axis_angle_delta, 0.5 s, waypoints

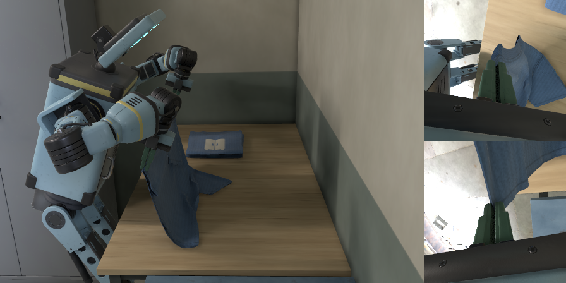R 269 -361 295, -35 1 -94, 94 -1 -35, 3. L 277 303 304, -33 -1 -94, 94 -2 -33, 2. Base. Camera 529 -1630 831, -4 94 -34, 100 3 -3

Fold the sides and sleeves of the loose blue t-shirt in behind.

right position: 3.4 0.0 -0.5; rotation: 0.03 -1.00 -0.02 4.2; gripper: 0.2
left position: 1.5 0.0 -0.5; rotation: -0.17 -0.99 0.00 2.4; gripper: 0.2
base: 0.0 0.0 0.0
